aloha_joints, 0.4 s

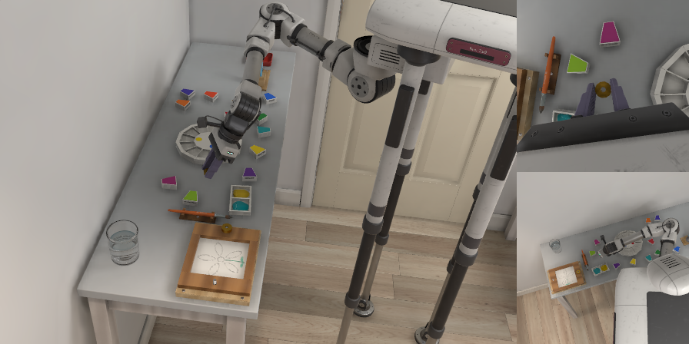R joints 19 101 -102 130 -116 64 76, 578 326 61, 33 32 -89, 69 -72 0, 26. Torso joints 667. Base. Camera -74 1442 1099, 32 -71 -63, -89 -44 5
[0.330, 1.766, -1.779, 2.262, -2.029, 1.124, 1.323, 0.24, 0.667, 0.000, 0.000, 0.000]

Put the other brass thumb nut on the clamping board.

[0.084, 1.772, -1.734, 2.188, -1.966, 1.156, 1.295, 0.00, 0.668, 0.000, 0.000, 0.000]
